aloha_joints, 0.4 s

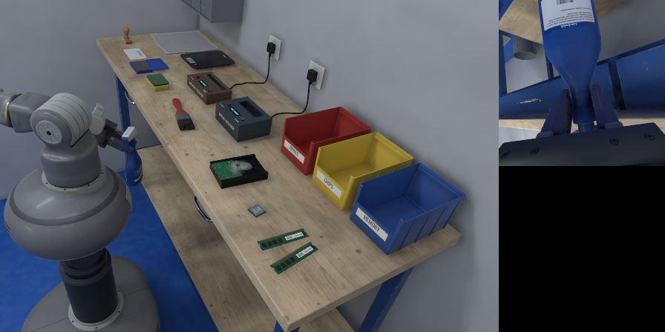R joints -141 87 -59 137 43 28 83, 235 193 817, 75 -43 -50, 50 86 0, 32. Torso joints 89. Camera -19 -933 1611, 45 66 -60, 86 -50 10
[-2.466, 1.518, -1.021, 2.394, 0.754, 0.491, 1.448, 0.35, 0.089]

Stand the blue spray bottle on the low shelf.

[-2.466, 1.526, -1.014, 2.387, 0.757, 0.493, 1.455, 0.00, 0.048]
